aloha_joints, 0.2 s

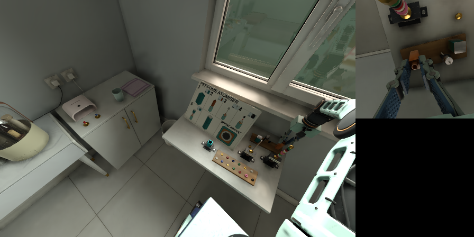R joints -3 63 0 62 0 55 -10, 674 30 123, 1 0 -100, -22 98 0, 20. Torso joints 388. Base. Camera -28 190 798, 43 45 -78, 72 -69 0
[-0.047, 1.104, -0.001, 1.076, 0.003, 0.957, -0.175, 0.15, 0.388, 0.000, 0.000, 0.000]

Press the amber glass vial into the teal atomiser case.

[-0.048, 1.097, -0.002, 1.081, 0.003, 0.958, -0.174, 0.00, 0.388, 0.000, 0.000, 0.000]
